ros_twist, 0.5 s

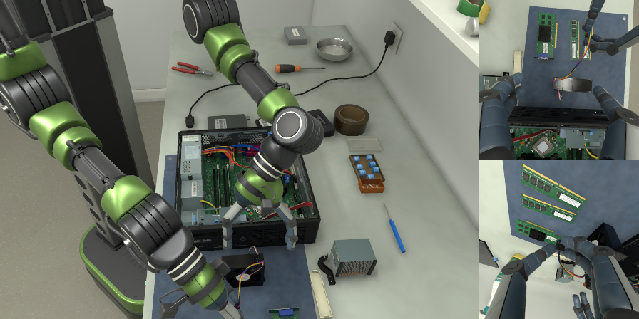R 658 -206 911, 28 30 -91, -93 31 -18, 9, tips 0 -13 145, 12 11 146, -12 13 146. L 620 -84 948, 29 -30 -91, -73 -69 0, 106, tips 0 63 146, 12 -60 147, -12 -60 147. Camera 854 -420 1578, -46 54 -70, 76 65 0

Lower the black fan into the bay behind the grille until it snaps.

right_twist: {linear: {x: 0.000, y: 0.001, z: -0.001}, angular: {x: 0.01, y: 0.00, z: 0.00}}
right_gripper: {position: 0.006}
right_thumb: {thumb_x: 0.000, thumb_y: 0.000, thumb_z: 0.000}
right_index: {index_x: 0.000, index_y: 0.000, index_z: 0.000}
right_middle: {middle_x: 0.000, middle_y: 0.000, middle_z: 0.000}
left_twist: {linear: {x: -0.031, y: -0.035, z: -0.033}, angular: {x: 0.00, y: 0.00, z: 0.00}}
left_gripper: {position: 0.106}
left_thumb: {thumb_x: 0.000, thumb_y: 0.000, thumb_z: 0.000}
left_index: {index_x: 0.000, index_y: 0.000, index_z: 0.000}
left_middle: {middle_x: 0.000, middle_y: 0.000, middle_z: 0.000}
